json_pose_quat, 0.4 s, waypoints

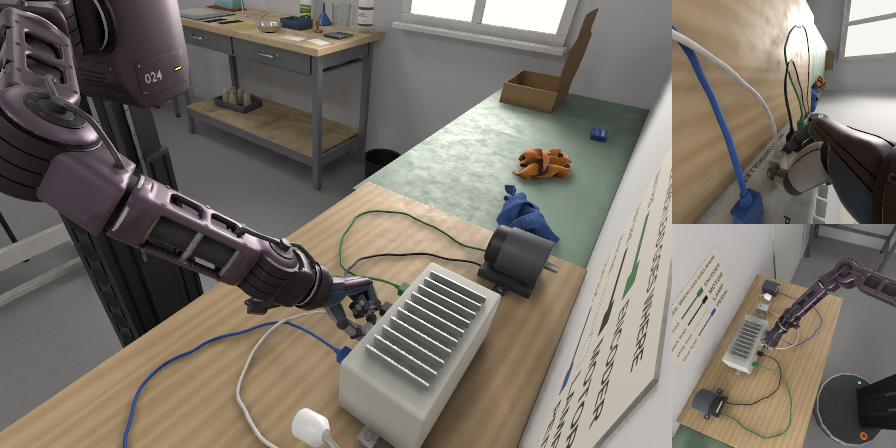R 608 -193 55, 68 -13 -73, 10 99 -8, 6, tips 18 29 103, 14 57 105, 5 38 52, -9 36 47, -18 35 43. Camera 704 -568 537, -30 74 -59, 92 40 3
{"arm": {"position": [0.608, -0.193, 0.055], "rotation": [0.365, 0.031, 0.929, -0.056], "gripper": 0.006, "thumb": [0.018, 0.029, 0.103], "index": [0.014, 0.057, 0.105], "middle": [0.005, 0.038, 0.052], "ring": [-0.009, 0.036, 0.047], "little": [-0.018, 0.035, 0.043]}}

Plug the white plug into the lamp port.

{"arm": {"position": [0.606, -0.193, 0.053], "rotation": [0.370, 0.078, 0.925, -0.040], "gripper": 0.000, "thumb": [0.017, 0.054, 0.091], "index": [0.018, 0.027, 0.092], "ring": [-0.009, 0.035, 0.047], "little": [-0.018, 0.035, 0.042]}}
